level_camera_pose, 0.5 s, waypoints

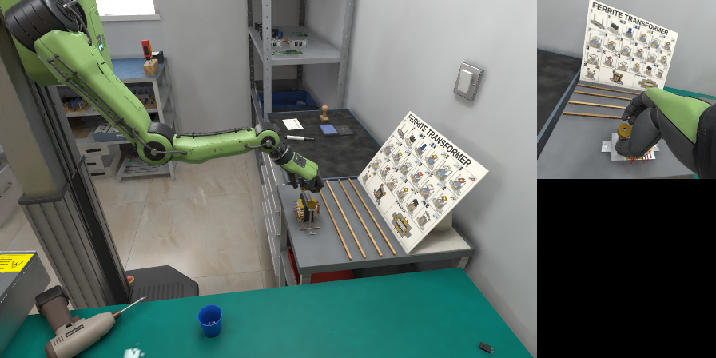R 107 577 855, 6 97 26, 97 1 -25, 40, tips 14 20 124, 23 74 125, 6 75 125, -10 41 65. Base. Camera 1519, 0 54 84, 100 1 0
R527644464506597526597501475040t500500500i500500500m500500500r500500500 B500500500

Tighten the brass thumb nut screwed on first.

R527639463506597523597500478033t501504500i500498500m500498500
